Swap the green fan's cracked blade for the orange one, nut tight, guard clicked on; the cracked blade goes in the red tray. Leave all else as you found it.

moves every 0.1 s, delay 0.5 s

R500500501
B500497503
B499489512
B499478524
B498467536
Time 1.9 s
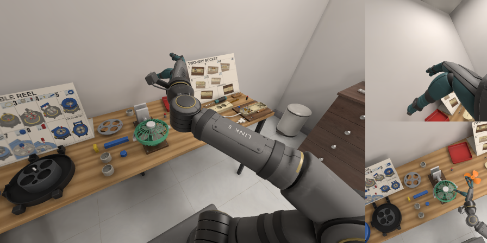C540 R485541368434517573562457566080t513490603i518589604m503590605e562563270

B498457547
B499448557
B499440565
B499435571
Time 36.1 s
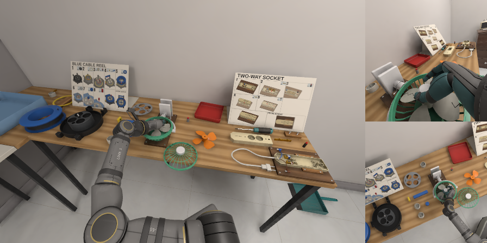C540 R471622396497557582600501503026t515509605i514558605m505536562e457607277

R487503529499501500500
R504502531500501500500
R518502528i502491500
R527501515t500499500i503485500
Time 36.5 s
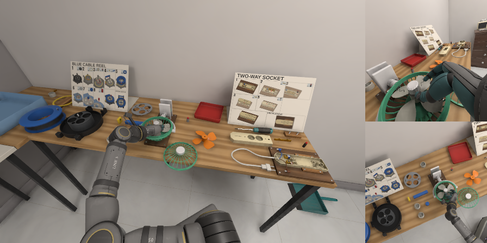C540 R467622389499557582600500501018t512519604i513561605m505537563e456609274

R532498500i502488499
R527501486499500501500i501495500
R514503473500501500500i500501500
R498502470t498506500
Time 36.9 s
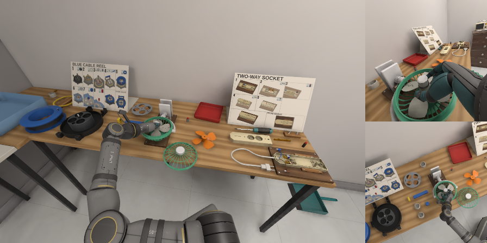C540 R463622396501557582600500499024t513518604i511572605m505537563e456610283

R485499475500502500500t496512499i499503500
R474497490t497513499
R470497505t499505499
R478500520500501500500t501500500
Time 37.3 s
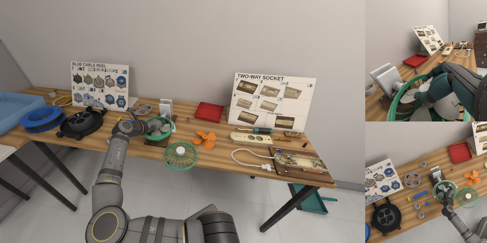C540 R471622396500557582600500500026t515509605i513558605m505536562e457608278

R491502529500501500500
R506502529
R517502525500500500500i502492500
R523501513t500499500i503487500
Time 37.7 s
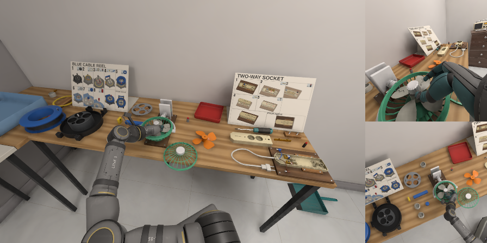C540 R466622389502557582600500498018t512519604i513561605m505537563e456610275

R527498499i502489499
R522501487i501496500
R511503476500501501500i500501500e499505474
R497502474i499503501
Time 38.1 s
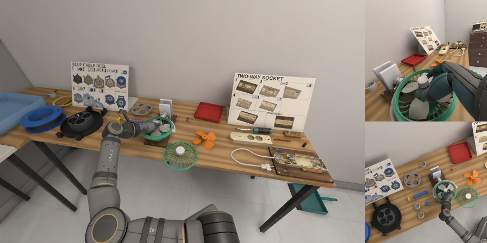C540 R464622396504557582600500496023t513518604i511570605m505537563e456609284

R487499479t497509499
R478497492t497510499
R476497504500501500500t499504500
R490498513t500500501
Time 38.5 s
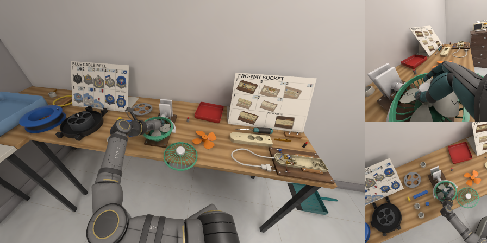C540 R471622396503557582600500496024t515511605i514559605m505536562e457609279

R506500517500501500500
R512500515500501500500
hold
R505500506i501497499
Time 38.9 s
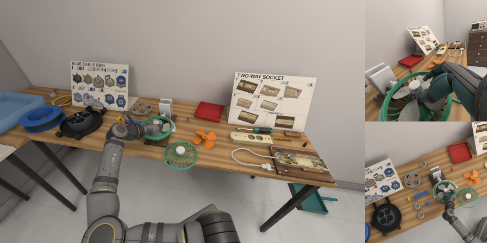C540 R466621390504557582600501495018t512518604i513562606m505537563e456609277

Rt500500499i500499499
hold
hold
R502501506
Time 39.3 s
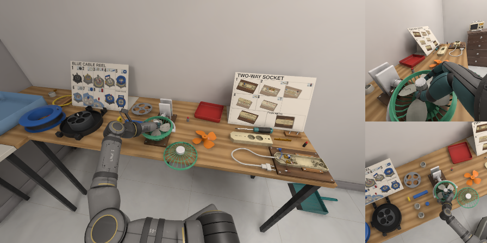C540 R466621394505557582600500493020t512517605i513563606m505537563e456609282

R504502510
R513501508
R521500501
R520500486
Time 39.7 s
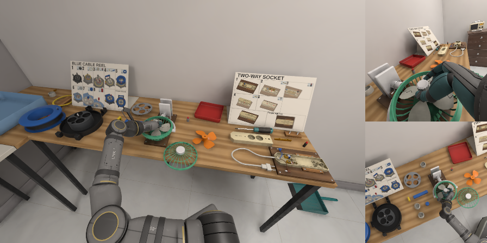C540 R467621395506557582600500493019t512517604i513561605m505537563e457609282

R512502475
R497501472t500508500
R484499477t498514500
R473498492t499514499
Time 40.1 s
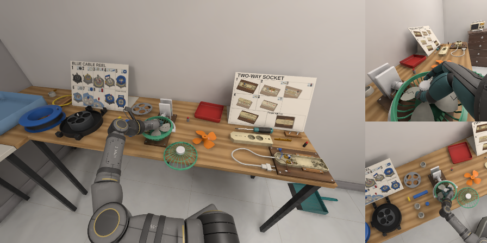C540 R470621397505557582600500493021t512515604i513561605m505537562e457609283

R470498506t500505499
R479500520t500499500
R492502529
R507502529
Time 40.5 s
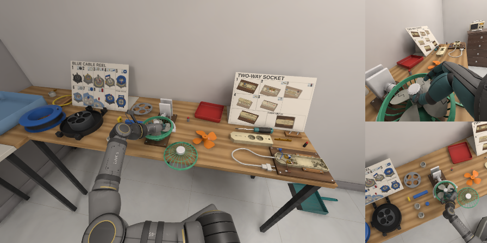C540 R470621390505557582600500493022t513514605i513561605m505537563e456609276

R518502524
R524500512i502488500
R527498498i501490500e499499490
R522500487i501496500e498502482
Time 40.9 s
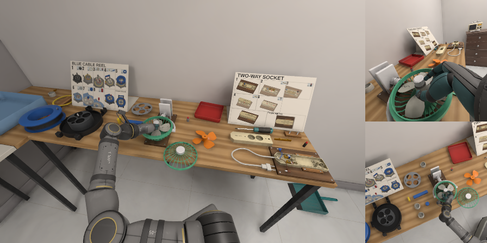C540 R463621393507557582600500492021t513518604i511568605m505537563e456609282

R511502477i500501500
R497501475
R487500480t499509499
R479498493t499510499
